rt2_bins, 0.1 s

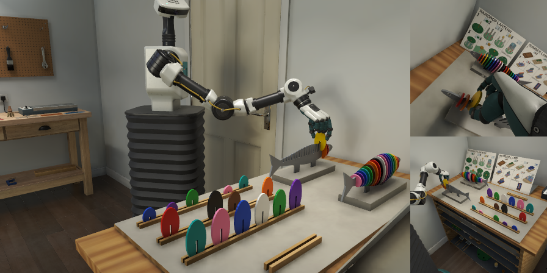R 689 -212 155, 12 10 -99, 77 -64 3, 27, tips 15 18 124, 15 75 125, 6 45 63, -10 43 56, -22 42 51. Base. Camera 488 -1537 439, -20 96 -22, 98 20 -1

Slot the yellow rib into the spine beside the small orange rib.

0 128 128 126 128 128 128 223 128 128 128 128 128 128 128 128 128 128 128 128 128 128 128 128 128 128
